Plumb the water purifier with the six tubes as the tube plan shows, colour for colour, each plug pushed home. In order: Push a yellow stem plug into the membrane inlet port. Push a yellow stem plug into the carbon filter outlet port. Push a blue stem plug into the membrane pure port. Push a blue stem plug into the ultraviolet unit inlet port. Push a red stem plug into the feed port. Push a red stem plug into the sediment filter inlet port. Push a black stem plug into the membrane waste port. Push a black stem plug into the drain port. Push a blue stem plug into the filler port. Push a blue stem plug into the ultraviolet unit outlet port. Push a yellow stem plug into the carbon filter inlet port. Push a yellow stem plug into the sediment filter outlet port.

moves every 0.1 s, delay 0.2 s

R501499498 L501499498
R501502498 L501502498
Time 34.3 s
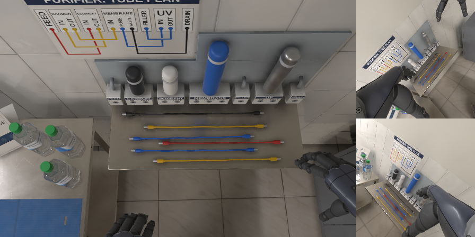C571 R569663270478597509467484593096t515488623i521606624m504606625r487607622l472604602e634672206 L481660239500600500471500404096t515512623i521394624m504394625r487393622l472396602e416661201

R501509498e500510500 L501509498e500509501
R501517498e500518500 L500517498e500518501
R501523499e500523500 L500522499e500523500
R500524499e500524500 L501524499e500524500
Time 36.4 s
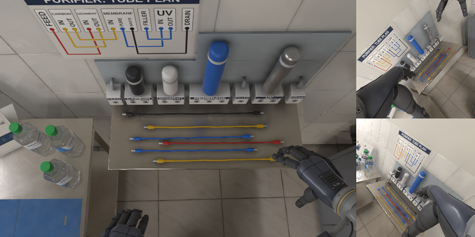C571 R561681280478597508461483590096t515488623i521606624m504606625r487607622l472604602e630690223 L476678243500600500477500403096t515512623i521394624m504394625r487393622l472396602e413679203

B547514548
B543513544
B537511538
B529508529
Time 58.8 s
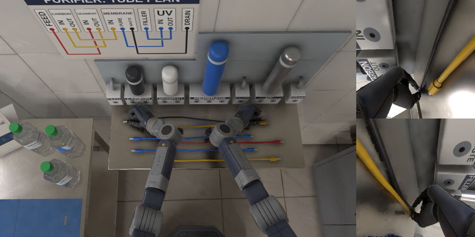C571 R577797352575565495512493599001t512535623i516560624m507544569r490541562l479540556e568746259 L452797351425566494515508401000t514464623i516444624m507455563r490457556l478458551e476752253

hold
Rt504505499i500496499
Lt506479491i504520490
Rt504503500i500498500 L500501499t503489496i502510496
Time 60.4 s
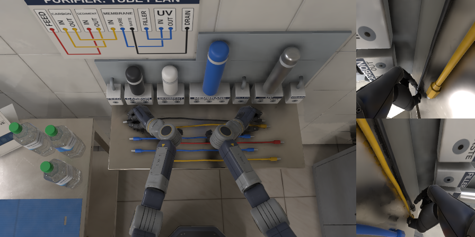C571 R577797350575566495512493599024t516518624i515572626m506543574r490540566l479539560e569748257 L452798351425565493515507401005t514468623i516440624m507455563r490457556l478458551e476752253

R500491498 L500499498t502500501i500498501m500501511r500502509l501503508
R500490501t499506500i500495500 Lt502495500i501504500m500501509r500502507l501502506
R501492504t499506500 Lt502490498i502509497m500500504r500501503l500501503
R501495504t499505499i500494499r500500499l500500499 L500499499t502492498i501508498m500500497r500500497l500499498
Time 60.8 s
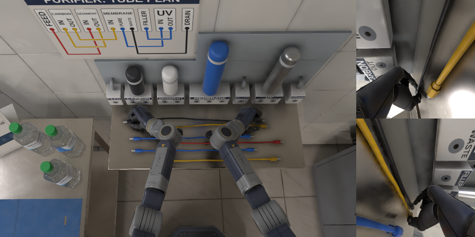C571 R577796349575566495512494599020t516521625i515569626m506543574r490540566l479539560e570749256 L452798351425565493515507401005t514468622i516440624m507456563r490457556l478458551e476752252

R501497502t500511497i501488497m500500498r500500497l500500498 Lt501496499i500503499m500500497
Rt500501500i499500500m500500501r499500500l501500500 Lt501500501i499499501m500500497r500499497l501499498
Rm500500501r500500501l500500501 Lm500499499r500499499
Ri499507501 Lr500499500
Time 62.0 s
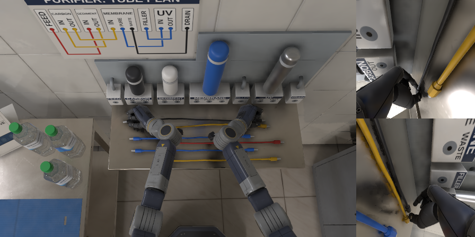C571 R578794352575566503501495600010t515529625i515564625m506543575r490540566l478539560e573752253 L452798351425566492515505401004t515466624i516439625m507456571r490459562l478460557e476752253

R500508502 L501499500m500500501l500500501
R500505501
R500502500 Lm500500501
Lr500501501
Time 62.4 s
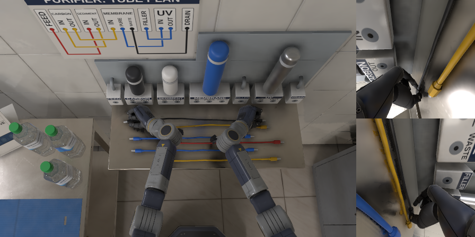C571 R578797353575566506496495600010t515529625i515564625m506543575r490540566l478539560e574752252 L453798351425566493514505401004t515467624i516439625m506457572r490459564l479460558e476752253

hold
Rt500506500i500495500 Lt500498499i500502499
L500500499t501493498i501507498m500500499r500500499l500500499
Rt500506500i500495500 Lt501489497i502511497m500500497r500500497l500500498
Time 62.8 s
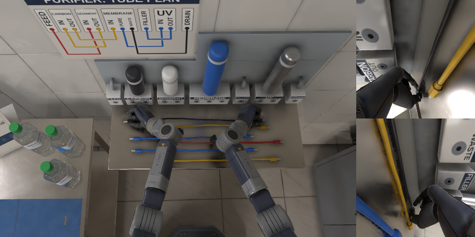C571 R578798353575566506496495600010t515529625i515564625m506543575r490540566l478539560e573752253 L453798351425566493514505401004t515467624i516439625m506457573r490460565l479460558e476752253

Rt501506500i501495500 Lt501488497i502511497
Rt501505498i501495498m500500499 Lm500500497r500500497l501499498
Rt502512496i502488496m500500497r500500497l501501498 Li501511496m500500497r500500497l501499498
Rt502519492i503481492 Lm500500497l501499498
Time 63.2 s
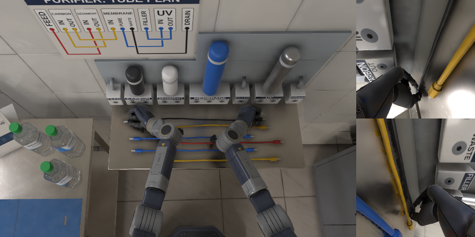C571 R578798353575566506496495600003t514534625i516560626m506543575r490540566l478539560e573752253 L453798351425566493514505401001t515465624i516441625m507457570r490460562l478460556e476752253

Rt502521492i503481492m500500497l501501497 Lm500500497r500500497l500500498
Rm500500497r500500497l501500497
Rt502512496i502488496m500500497 Lm500500497r500499497l500500498
Rm500500497r500500497l500500498
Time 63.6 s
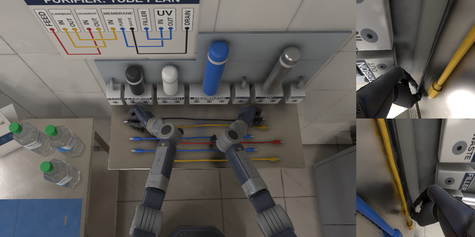C571 R578798353575566506496495600000t515536624i516559625m506544571r490540563l479540557e574752253 L453798351425566493514505401001t515465624i516441625m507456567r490460559l479459554e476752253

Rm500500497r500500497l500500498
Rm500500497l500500498 Lm500499498r500499499l500499499
R500497499m500500497r500501497l500500498 L500496498
R500487498 L500485497
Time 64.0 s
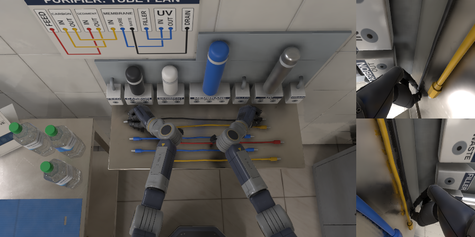C571 R578798353575566506496495600001t515535624i516559625m506544568r491540560l479540555e574752253 L453798351425566493514505401001t515465624i516441625m507456564r490459557l479459552e476752253

R501477493m500500497l500501498 L501476492r499499499
R503478481r499501499 L502479479500501499500
R504485470 L503487466500502500500
R505493463t502515495i503485495m500501498r499501499l500501499 L504494458500503500500t502485495i502513495r500499500
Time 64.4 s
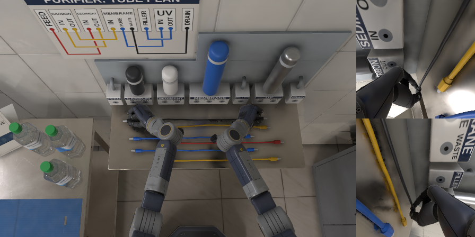C571 R578792351575566506496495600001t515535624i516559625m507544565r491541557l479540552e574753251 L453791349425566493513505401002t515465624i516441625m507455563r490458556l478458551e475753251

R505497461t502518493i503482493m500501499r500501499 L504497457500503500500t502483494i503516494
R505500461t502521492i503479491 L504499458500503501500t502480492i503519492
R505501462t503524491i504477490r500501499 L504501459500503501500t503478491i504521491
R505502462t503526489i505475488 L504502459499503500500t503475489i504523489
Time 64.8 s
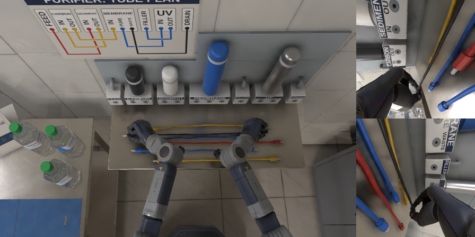C571 R580789337575566507496495600001t515535624i516559625m507545563r490542556l478542551e578761238 L455789334426567496509505401002t515465624i516441625m507455563r490457556l478458551e474762234

R505505465500500500500t503527488i505474487 L504504462499502500500t503475489i505525488l500500499
R503511476 L503511473
R502516488t503523491i504478490r500501500 L502516485
R501515496t502515495i502485494 L500515494t505479492i503521491
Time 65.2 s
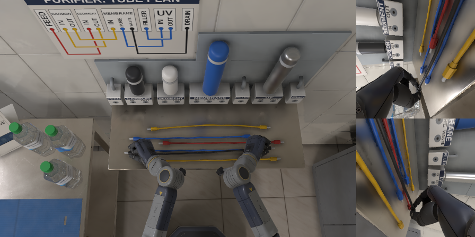C571 R582791320575566507495495600001t515536624i516558625m507545563r490543556l478542551e580765222 L457790315425567500504505400000t514463623i518441625m507455563r490457556l478458551e473766216

R501511499t502512496i501488496 L500512499500500500500t504487496i502513496r500499499
R500507499 L500507500t503490497i501510497
R500504498t502509497i501491497 L500504499t501493498i501508498
Rt500503499i500497499 L500502498t500497499i501503499r500501500
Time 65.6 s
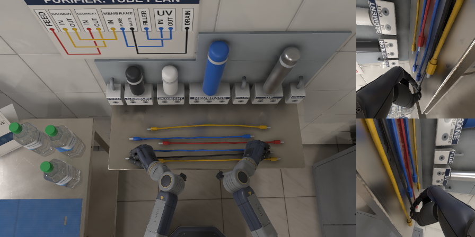C571 R582796319575566507496495600001t515535624i517559625m507545563r490543556l478542551e580766219 L457796313425566500505505400001t515464624i516441625m507455563r490457556l478458551e473767212

R500500499t500499500i501500500 Lt499500500i500500499
Rt499498500i500502500 Lt499502500i500498500
R500500500t500497500i500503500 Lt499503500i499497500
Rt500495500i500504500m500500501 Li500497500
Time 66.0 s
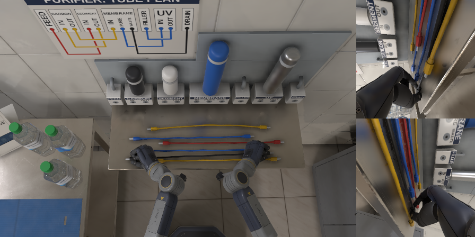C571 R582797318575566507496495600004t515534624i516560626m507545563r490543556l478542551e580766219 L457797312425566500505505400003t515466624i516440625m507455563r490457556l478458550e473767212

Rt500495500i499504500m500501504r500500503l500500503
Rt501495500i499502500m500500505r500498506l500499504 Lt500503500i500499500m500501505r500501502l501502502
Rt501498500m500499507r500496505l501498506 Lm500501504r500502506l501502505
Rm500499504r500498505l500499503 Li499499500m500501508r500501505l500501504
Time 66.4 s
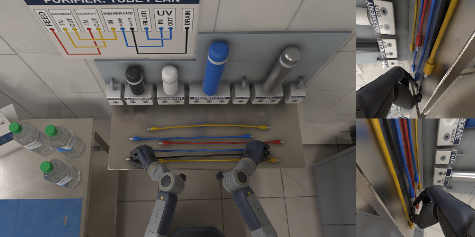C571 R582797319575566507496495600011t514529624i516565626m507545565r490543557l478542552e580766219 L457797312425566500505505400008t515468624i516437625m507455563r490457556l478458550e473767212

Rm500500503r500501503 Lr500502505l500501506
Rm500500502r500501503l500500502 Lr500501505
Rt501501501r500500502 Lm499500502l501501504
Rm499500502 Lm499500502r500500502l501500502
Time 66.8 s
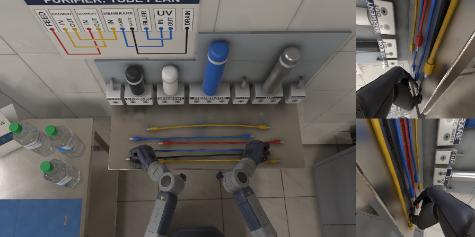C571 R582797319575566507496495600012t515528624i515565626m507544570r490541563l478540557e580766219 L457797312425566500505505400009t515471624i515435625m507457570r490459561l478460555e473767212

R500498499m499500502r500499501 L500498499r500499501
R500491499l500499501 L501488500m500500502
R500484501m500500502r500500501 L503479504m500499502r500500501
R500484510500501500500 L511482514
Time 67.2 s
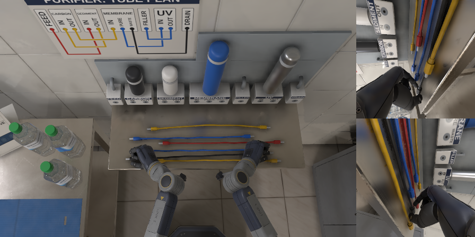C571 R582797318575566507496495600011t515529625i515565626m506544573r490540565l478540558e580766219 L457797312425566499505505400010t515471624i515435625m506457572r490460565l479461559e473767212

R501488520500502500500t500500499m500500501l501500501 L519492525
R501494527500503500500 L522498531500499500500
R500499530500504500500 L523500532
R500500530500504501500 L523501531500499500500
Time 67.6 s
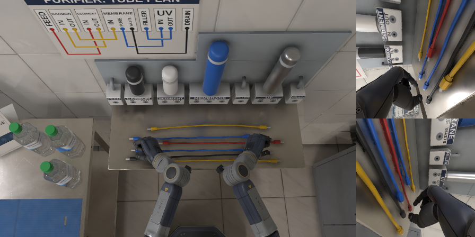C571 R582791323575566506497495600010t516529625i515565626m506544574r490540566l478539559e580765224 L461791319425566500505505400010t515471624i515435625m506456574r490460566l479461559e474766220

R500500528500503501500 L522501530500499499500
R500500524500503501500 L520500527500499499500
R500500520500503500500 L517500523
R500500514 L513500517
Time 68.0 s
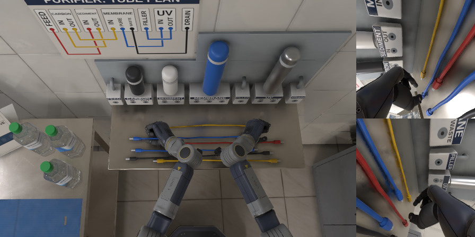C571 R582792338575566500504496600010t516529624i515565626m506544574r490541566l479539560e577760239 L472792335425567498507504400010t515471624i515435625m506456574r490460566l479461559e477761237

R500499509501501501500 L509499511
R500499504 L504499505
R500499500500500500500
hold
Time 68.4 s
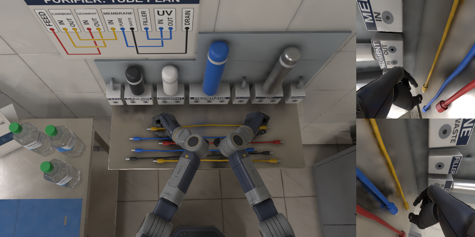C571 R583792343575567498506496600010t516529624i515565626m506544574r490541566l479539560e575757246 L477792342425567497507504400010t515471624i515435625m506456574r490460566l479461559e481756247

R500499499
R500500500 L500500499
R500504501 L500504501500499500500
R500509502 L500509502
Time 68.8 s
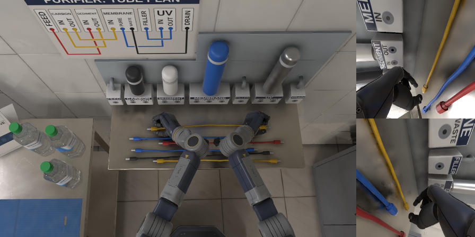C571 R583792344575567498506496600010t516529624i515565626m506544574r490541566l479539560e575756247 L477792342426567497507504400010t515471624i515435625m506456574r490460566l479461559e481756247

R500510501 L500510502
R500509500 L500509500
R500507500 L500507499
R500504499 L500505498
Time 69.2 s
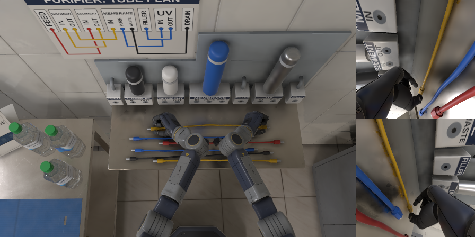C571 R583796345575567498507496600010t516529624i515565626m506544574r490541566l479539560e575756248 L478796343426567497508504400010t515471624i515435625m506456574r490460566l479461559e482755248

R499501499
hold
R500500499
Rt500503500i500495500 Lt500497500i500503500
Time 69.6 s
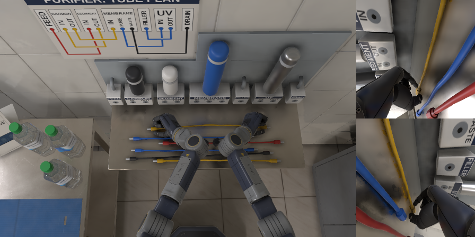C571 R582798345575567498506496600010t515529624i515565626m506544574r490541566l479539560e575755248 L478798343426567497508504400010t515471624i515435625m506456574r490460566l479461559e482755248

Rt500504500i500494500 Lt500496500i500504500
Ri500494500 Li500504500
Rt501504500i501494500 Lt500497500i500505500
Rt501504500i501494500 Lt500497500i500505500
Rt501504499i501494498 Lt500497500i501505500
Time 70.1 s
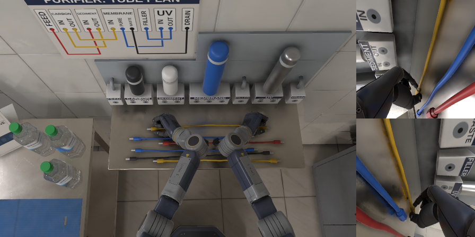C571 R582798345575567498506496600005t514532624i516560626m506544574r490541566l479539560e575755248 L477798343426567497508504400005t515467624i515438625m506456574r490460566l479461559e482755248

Rt502514496i503485494m500500497r500500498l500500498 Lt501496499i501505498
Rt502515495i503484493r500500497 Lt502485495i503515494m500500497r500499498l500500498
Rt502513496i502488495m500500497l501500497 Lt503475490i504524489r500500497
Rt502515495i502486495m500500497r500500497l501500497 Lt503473488i505525488m500500497l501500497
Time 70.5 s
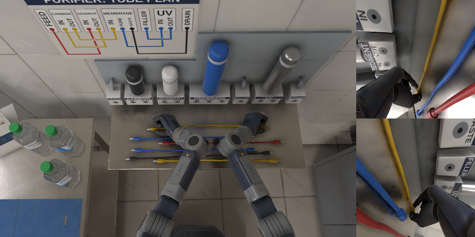C571 R582798345575567498506496600003t515532624i516557626m506544574r490541566l479539560e575755248 L478798343426567497508504400003t515467625i516441626m506456574r490460566l479461559e482755248

Rt502513496i501487495m500500497r500500497 Lt503473488i504526487m500500497r500500497
Rm500500497l500500498 Lt504474489m500500497r500500497l501499497
Rt502516495i502484494m500500497r500500497l500500498 Lm500500497r500500497
Rt502513496i502487495m500500497l500500498 Li505526488m500500497r500500497l500500498
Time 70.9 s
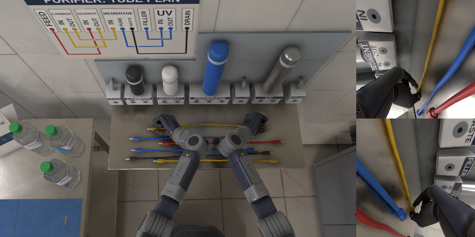C571 R583798345575567498506496600002t515534624i517557626m506544569r490540562l479539556e575755248 L477798343426567497508504400000t514464624i516442625m506456571r490460563l479461557e482755248

Rm500500497r500500497l500501498 Lm500500497r500500497l500500498
R500497499m500500497r500501497l500501498 L500497499
R499484499m500500497l500501498 L499485499m500500497r500499498l500499498
R498472499500499500500 L497473499500501500500
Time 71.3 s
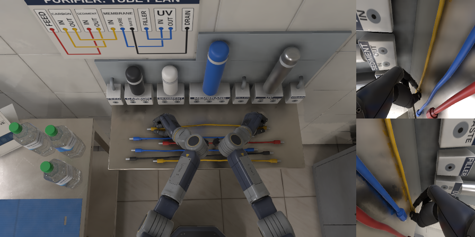C571 R582798345575567498506496600002t514534624i516557625m506544566r491540559l479540554e575755248 L477798343426567497508504400001t514464624i516442625m506456567r491460559l479460554e482755248

R496472498500494500500m500501498r499501499l500501499 L496472498500506500500
R495479496500488500500 L495478497499512500500m500499498r499499499l500499499
R494486496500484500500 L496485496499516501500
R493490496500482500500r500502499 L496490496500518501500
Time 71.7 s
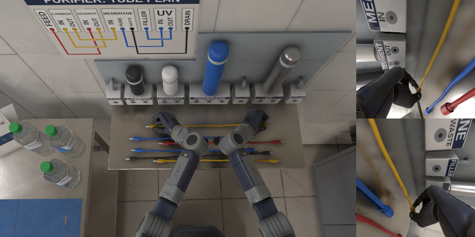C571 R581789345574567501502496600002t515533624i516557625m506545563r490541557l479541552e576756247 L477789343426567500504504400001t514464624i516442625m506456564r491459558l479460552e481756246

R492492496500482499500 L496493497499518501500r500499499
R490493497499482499500 L496493497499518501500
R487493497499481500500 L496493497499519500500
R485493497500481500500 L496494497499519500500
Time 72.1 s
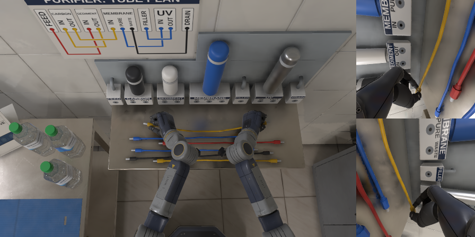C571 R578784344572566520477496597003t515534624i516557625m506546563r490543556l478541551e579761238 L475784343427566518478502402001t514464624i516442625m506455563r490458557l478459551e475761237

R483493497500481500500t503516495i503484494 L495493497499518501500
R482493497499482500500t502513496i502487496 L494493497499519501500
R479493497499482500500 L494493497499519501500
R477493498500481500500 L494493498499518501500
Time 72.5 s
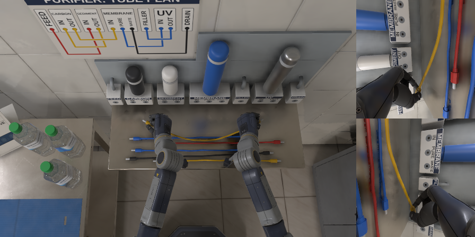C571 R571781344564566539450498587003t515534624i516557625m506546563r490543556l478541551e582763232 L473781342434566536452500412001t514464624i516442625m506455563r490458556l478459551e472764229

R476493499500481500500t502513496 L495494500499519501500
R474494500499481500500t502515495i502485494 L495494501499519500500
R472494502499481500500t502513496i502487495 L495494502499519500500
R471494503499482500500t502515495i502485494 L495494502499519501500
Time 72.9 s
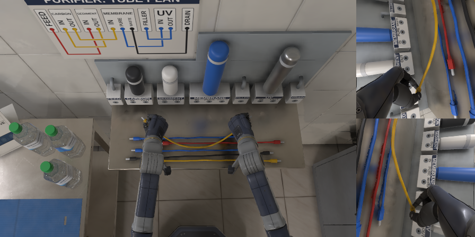C571 R561779344551567555428498569003t515534624i516557626m506545562r490543556l478541551e583763230 L471779343446566552429498429001t514464624i516442625m506455563r490458556l478459551e468764226

R470496503499482500500t503517494i503483493 L495495503499519501500
R469497503500481501500t502515495i502486494 L496496505498519500500t505474489r500499499
R467497504500481501500t502517494i503483493 L497497505498519500500
R466498505499481500500t503520493i504480492 L497498505499519501500
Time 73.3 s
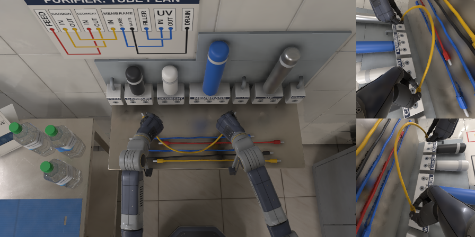C571 R547777346534567566411500546003t515534624i516557626m506545562r490543556l478541551e585762235 L470776344463567565412497452001t514464624i516442625m506455563r490458556l478459551e464763228

R464498505499481500500t502517494i503483493 L498498506499519501500
R464498505499482500500t503520493i502480492 L498498507499518500500
R467499504500483500500t504522491i498477489 L498499506499516500500
R472499504500486501500t506524490i502475488 L498499504499513501500
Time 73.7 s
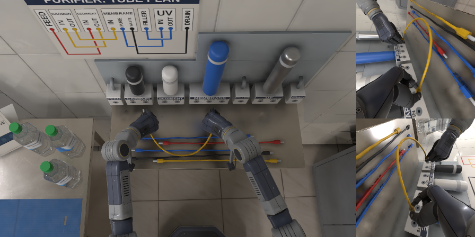C571 R531776349514568572402500519001t514535624i522556626m506545562r490543556l478541551e586758244 L469776348481568571402495479001t515465624i516442625m506455563r490457556l478459551e457759236

R481499503500491501500t507527489i502472486 L499499504499509501500
R489498503500495500500t507523490i503475488 L500499504500506500500
R495499501500497500500t506521492i503478490l500501499 L501498502
Rt505513496i502487495
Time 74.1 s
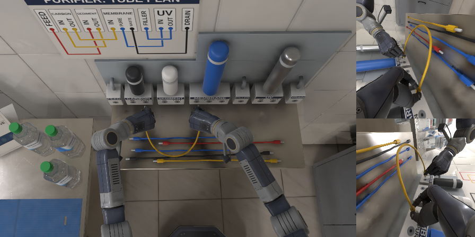C571 R518776351499568573400500499001t514535624i517557626m506545562r490543556l478541551e585753252 L469776350495569572400494499001t515465624i516442625m506455563r490457556l478459551e453755243

Rt503512496 L501499499
hold
R501499499t501513496i501487495
hold
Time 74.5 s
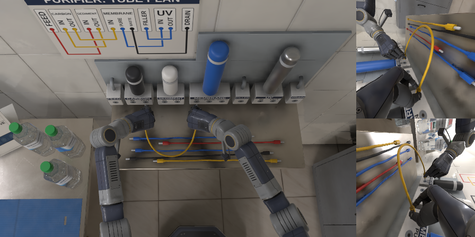C571 R517776352498568573400500497003t517534624i517557626m506545562r490543556l478542550e584752254 L469776351497569573400495501001t515465624i516442625m506455563r490457556l478459551e452754244

R501499500
R500499502 L501499502
R499499504 L501500504
R499499506 L500499505
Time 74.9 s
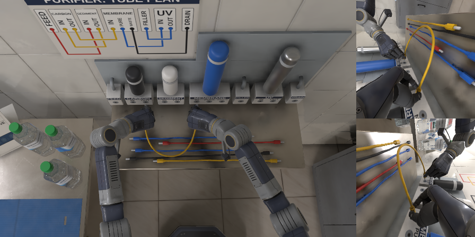C571 R517776352498568573400500497003t516533624i516557626m506545562r490544556l478542550e585752254 L469776351497569573400495501001t515465624i516442625m506455563r490457556l478459551e453754244

R500499506 L500499505
R501499505499501500500 L501499505499499500500
R502498505 L501499505
R502497505498501500500 L500498504499499500500
